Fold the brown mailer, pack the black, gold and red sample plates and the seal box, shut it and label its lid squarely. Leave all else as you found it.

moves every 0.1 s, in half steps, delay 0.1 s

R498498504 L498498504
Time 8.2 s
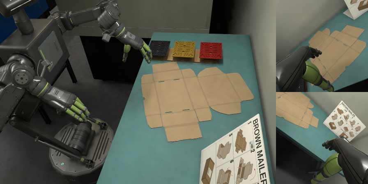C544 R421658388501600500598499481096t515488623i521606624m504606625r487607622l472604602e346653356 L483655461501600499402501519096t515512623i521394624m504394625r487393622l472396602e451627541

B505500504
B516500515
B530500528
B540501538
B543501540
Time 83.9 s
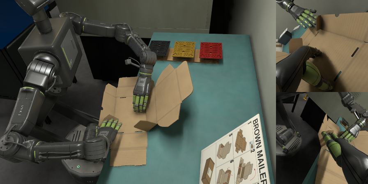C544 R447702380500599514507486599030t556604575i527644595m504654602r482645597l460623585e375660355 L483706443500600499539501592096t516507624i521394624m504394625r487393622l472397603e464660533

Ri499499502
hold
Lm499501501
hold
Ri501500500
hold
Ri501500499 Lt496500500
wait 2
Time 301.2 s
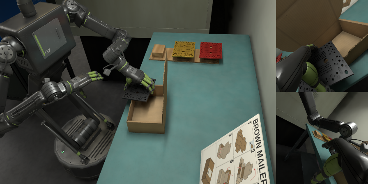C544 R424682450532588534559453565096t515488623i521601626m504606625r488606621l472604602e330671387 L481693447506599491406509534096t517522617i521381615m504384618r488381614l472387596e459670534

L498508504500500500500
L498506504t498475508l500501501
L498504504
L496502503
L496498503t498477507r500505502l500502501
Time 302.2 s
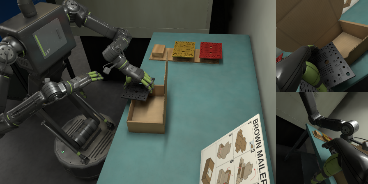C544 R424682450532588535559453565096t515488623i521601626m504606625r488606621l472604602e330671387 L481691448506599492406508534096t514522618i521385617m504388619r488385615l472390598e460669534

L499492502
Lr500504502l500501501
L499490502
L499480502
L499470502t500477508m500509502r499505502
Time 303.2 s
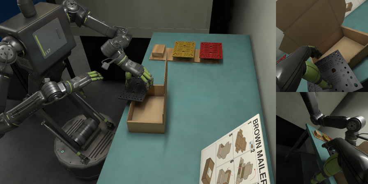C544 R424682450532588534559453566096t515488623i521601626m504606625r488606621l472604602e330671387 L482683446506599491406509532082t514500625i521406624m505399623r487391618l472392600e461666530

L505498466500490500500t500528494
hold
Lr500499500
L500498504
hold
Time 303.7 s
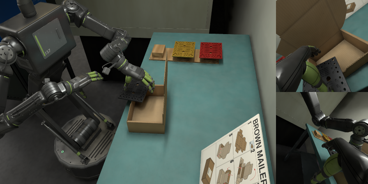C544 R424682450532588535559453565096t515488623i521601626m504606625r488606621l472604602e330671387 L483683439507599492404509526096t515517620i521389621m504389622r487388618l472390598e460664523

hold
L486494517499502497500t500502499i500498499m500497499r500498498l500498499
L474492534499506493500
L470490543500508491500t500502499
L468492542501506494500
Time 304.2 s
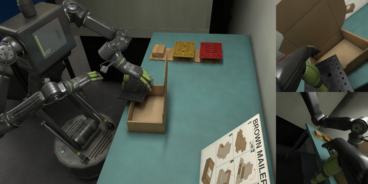C544 R424682450532588535559453565096t515488623i521601626m504606625r488606621l472604602e330671387 L480682443509599491405511528096t515519619i521387620m504386621r487386617l472388597e460665526

L473500533499504493500
L480512523499504490500
L490524515499502490500
L494530506499500490500
L496522503497500494500
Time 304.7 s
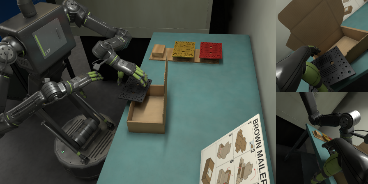C544 R424682450532588534559453565096t515488623i521601626m504606625r488606621l472604602e330671387 L475685450517598490407520532096t515520619i521387620m504386621r487385617l472388597e460669533

hold
hold
hold
L510498499t500502499i500498499m500498499r500498499l500498498
L521498495
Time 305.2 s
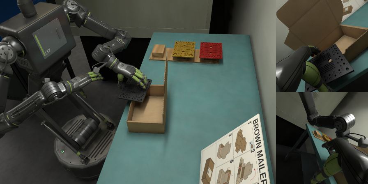C544 R424682450532588534559453565096t515488623i521601626m504606625r488606621l472604602e330671387 L474688450520597489408523532096t515520619i521387620m504386621r487385617l472388597e459671535

L526498494i500498499e508486498
L524498493i500499499
L524498493
L524496493
L526498494
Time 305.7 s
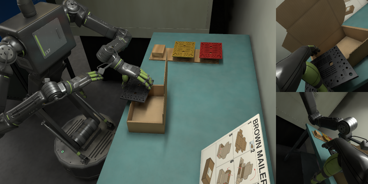C544 R424682450532588534559453565096t515488623i521601626m504606625r488606621l472604602e330671387 L481688448520597489408522532096t515523618i521385618m504384620r487384616l472389597e460669534

L521498495
L504496500
L490494506
hold
L495498504
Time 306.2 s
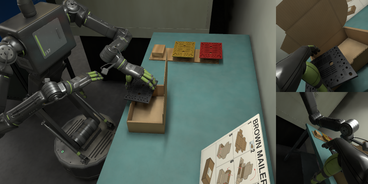C544 R424682450532588534559453565096t515488623i521601626m504606625r488606621l472604602e330671387 L484687447520597489408522532096t515522618i521384618m504384620r487384616l472389597e461668534

hold
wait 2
L498504499
L498510495498500499500
L499514493496500498500
L501512494496500500500
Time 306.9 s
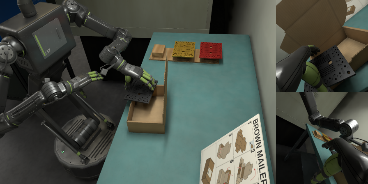C544 R424682450532588534559453565096t515488623i521601626m504606625r488606621l472604602e330671387 L483688446520597488408523532096t515522618i521384618m504384620r487384616l472389597e460669533

L501506498
L499500502498500499500
hold
hold
L501498503i501502502m501501502r499500501l496499499
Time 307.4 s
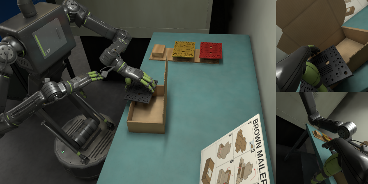C544 R424682450532588534559453565096t515488623i521601626m504606625r488606621l472604602e330671387 L483690445521597486408524531096t515522618i521384618m504384620r487384616l472389597e459670534

Li502497499m501500501r498496499
Li502495498m500499501l496499499
Li501494497m500497500r499495498l497499499
Li501496498r500496498
Li501497498m500497500l498498499
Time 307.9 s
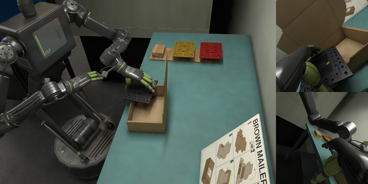C544 R424682450532588534559453565096t515488623i521601626m504606625r488606621l472604602e330671387 L484690445521597486408524531096t515522618i523379616m504382621r485378614l468392600e459670534

Li500497499m500497500r500498499l499498499
Li500498499m500497499
Li500498499m500497499r500499500l499498499
Li500498498m500497499r500499500
Lm500498500r500498500
Lm500498500r500498499l500498498
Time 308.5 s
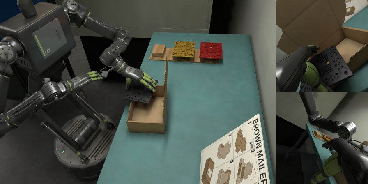C544 R424682450532588534559453565096t515488623i521601626m504606625r488606621l472604602e330671387 L484690445521597486408524531096t515523617i523375614m504377620r485375613l467389598e459670534

Lt500502499i498503501m500503496r502501499l505494494
Lt501512491i498495494m500494488r502495492l503488489
Lt499515485i498493493l502491491
Lt499510489i499495494l500493493
Lt499503496l499496496
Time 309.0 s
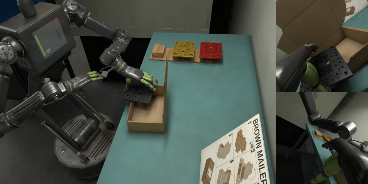C544 R424682450532588534559453565096t515488623i521601626m504606625r488606621l472604602e330671387 L484690445521597486408524531096t516534609i521371609m504372611r487371607l470379588e459670534

Lt501500500
hold
Lt500500501
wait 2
L502502501503502506500
L504506500504502514500
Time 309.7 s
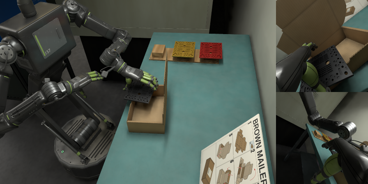C544 R424682450532588534559453565096t515488623i521601626m504606625r488606621l472604602e330671387 L484690445521597486408524531096t515537606i521370607m504369608r487369605l469375583e459670534

L504506500505500516500
L504506500505500516500t499499500
L504508500504502514500
L503508499504502509500
L502506501t500499500
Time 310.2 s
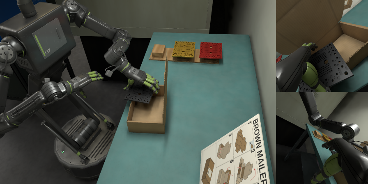C544 R424682450532588534559453565096t515488623i521601626m504606625r488606621l472604602e330671387 L484693444507599490406510533096t514537606i521370607m504369608r487369605l469375583e460669532

hold
Lt501499501
hold
Li500506505m500507505r500507506l502504505
Lt500500501i500512510m500513510r500514510l503509510
Li500512510m500513510r500513510l503509510
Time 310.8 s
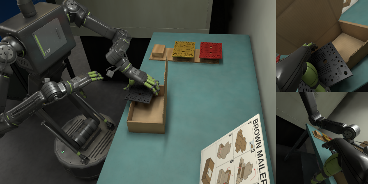C544 R424682450532588534559453565096t515488623i521601626m504606625r488606621l472604602e330671387 L484693444505600492406507534096t515537606i521373610m504373611r487373608l470377586e460669531

Lt500498502i500500499m500498499r500503502l501503503
Lt500494504i500497496m500495495
Lr500497498
Lt500493505i500502501m500502500r500501500l500502502
hold
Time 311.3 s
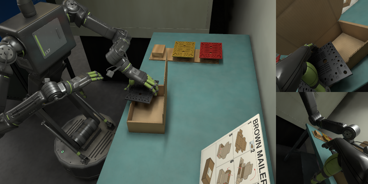C544 R424682450532588534559453565096t515488623i521601626m504606625r488606621l472604602e330671387 L484693444505600492406507534096t515534608i521377611m504376613r487378613l472382592e460669531

Lt500495504m500502502
Lr501500500
hold
Lt500498501i500501501
Lt500499500i500500501r500501500
Lt500501499i500499499m500499499r499499499l500499499
Lt500503497i500497497m500496497r499497497l500497497
Lt500503497i500496496m500495496r500496497l499496496
hold
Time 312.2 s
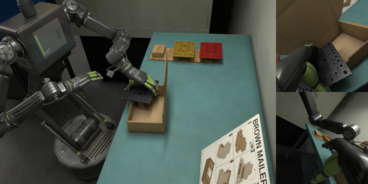C544 R424682450532588534559453565096t515488623i521601626m504606625r488606621l472604602e330671387 L485694444505600492406508534096t515535608i521376611m504376613r487377611l472383592e460669531

Lr500498499
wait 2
L501500503t500499500
L502502501
L502504501500498500500
L501506503
L501504503t500498502
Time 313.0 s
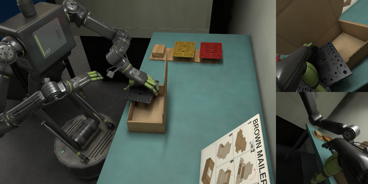C544 R424682450532588534559453566096t515488623i521601626m504606625r488606621l472604602e330671387 L485694444505600492406507533096t515537605i521374609m504373611r487375609l471381590e460669531

Lt500497502
Lt500497502
Lt500497502
Lt500499502i500503504m500505505r500505504l501504504
Lt500499501i500509508m500511509
Li500510508r500505504l501504504
L501502503498500499500t500495504i500500499m500499498r500501501l500500499
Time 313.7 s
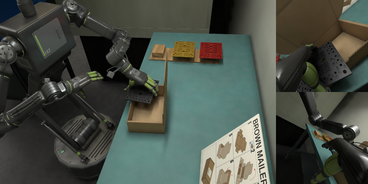C544 R424682450532588534559453565096t515488623i521601626m504606625r488606621l472604602e330671387 L485694444505600492406507533096t516536606i521377614m504380617r487378612l472384593e460669531

Lt499494504i500498497r500501500
hold
Li500501500
Li500501501
Lt500496503r501501500
hold
hold
Lr500500501
Lt499497502
Lr500501501
Lr500503501
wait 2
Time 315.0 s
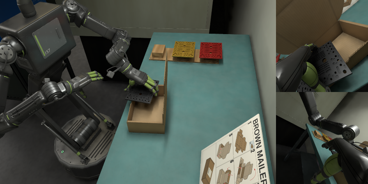C544 R424682450532588534559453565096t515488623i521601626m504606625r488606621l472604602e331671387 L485694444505600491406507533096t515535608i521376612m504377614r487379612l472385594e460669531

L499502502500500500500t500498501r500501500l500499499
Lt500499500r500499500l500499500
L498502504501500503500t500502498i500498498m500498498r500497498l500498498
Li500496496m500496496r500496497l500497497
L498500504m500496497
L498498504499500502500l500498498
Li500499500
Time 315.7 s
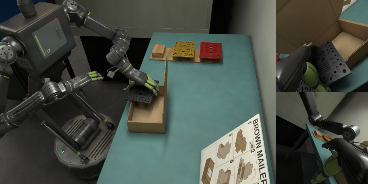C544 R424682450532588535559453565096t515488623i521601626m504606625r488606621l472604602e330671387 L484695444503600492406506533096t515537606i521373608m504373610r487374609l472382591e459669531

L499498502500500500500l501500500
Lt500501499
hold
Lt500499500i500506505m500505505r500506505l500504504
Li500512510m500511509r500512509
Li500512509m500512509r500512508l500505504
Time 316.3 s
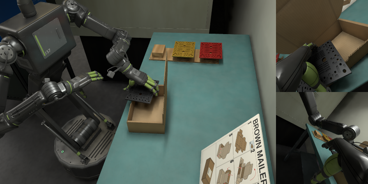C544 R424682450532588534559453565096t515488623i521601626m504606625r488606621l472604602e330671387 L484695444503600492406505533096t515537605i521373610m504373611r487375610l472382592e459669531

Lt499498502i500501500m500503502r500502501l500501501
Lt499487510i500505501m500499497
Lt500474515i499513504m500503498r501501500
Lt500471515i499516506m500506500r501506502l500501501
Lt500478511l500502502
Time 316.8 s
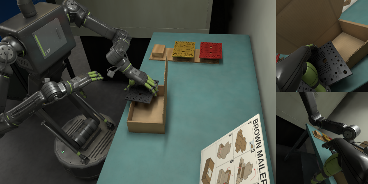C544 R424682450532588534559453565096t515488623i521601626m504606625r488606621l472604602e330671387 L484694444503600492406506533096t516532610i521378613m504381616r487379613l472384594e460669531

Lt499478510i500518508m500510503r501507503l500504503
Li500518508l500504503
Lt498480508i500519507m500510503
Lt498480508i500518507m500509503r500506503
Lt498478509i500522509m500513505r500506502l500506504
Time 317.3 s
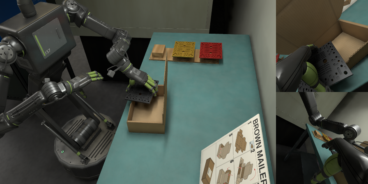C544 R424682450532588534559453565096t515488623i521601626m504606625r488606621l472604602e330671387 L485694444502600492406505533096t517524616i521381615m504384617r487381614l472387596e460669531

L495504504t498474509i500522509m500513505r500506502l500507505
L495504504t498472508i499524509m500514505r501506502l500507505
L495506504
L495506504t499471507i499524507m500513502r500504502
L495504504
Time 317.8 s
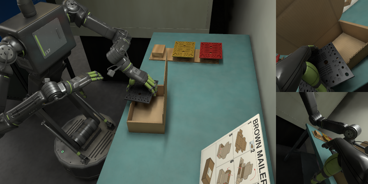C544 R424682450532588534559453565096t515488623i521601626m504606625r488606621l472604602e330671387 L485693444503600492406505533096t515520618i521384618m504388621r488385615l472391599e460668531

Lt499471507i500525507m500513502r500505502
hold
Lr500506502
hold
Lt499475506i499522506r500505502
L496502503t499483505i499517506m500510502r500504502
L496498503t499488504i500515505m500509502
L496496503t499490503i500513505m500508502
L496494503t498492503i500511505
L498490504t498494502i500510504m500507502
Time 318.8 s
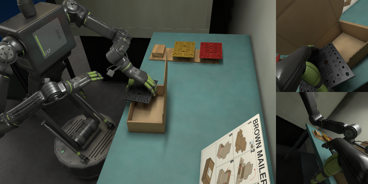C544 R424682450532588534559453565096t515488623i521601626m504606625r488606621l472604602e330671387 L484693444503600492406506533096t516521618i521384618m504388621r487386617l472392600e460668531

L499488502t498495501i500509503
Lt498497500i500508503m501503500r500502501e507490499
Lt497499500i500506503r500503502
Li500507503m500503500
Lr501505502
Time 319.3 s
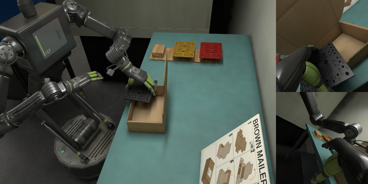C544 R424682450532588534559453565096t515488623i521601626m504606625r488606621l472604602e330671387 L484692444503600492406505533096t517521618i521383618m504388621r487386617l472394601e461667531

Ll499500500
hold
Lr500505502
Li500508503
Ll500501500
Lm500504501r501506502l501498499
Lt497498501i501509504m500505501
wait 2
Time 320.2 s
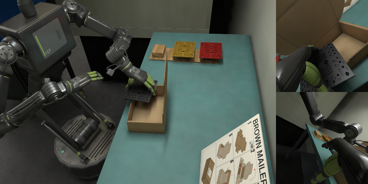C544 R424682450532588534559453565096t515488623i521601626m504606625r488606621l472604602e330671387 L484692444503600492406505533096t516522617i521384618m504388622r487387618l472392600e461667531

hold
Lt498497500m500503500r500505502
Lt498498500i500508503
hold
Lt497497501i500510504m500505501r500506502
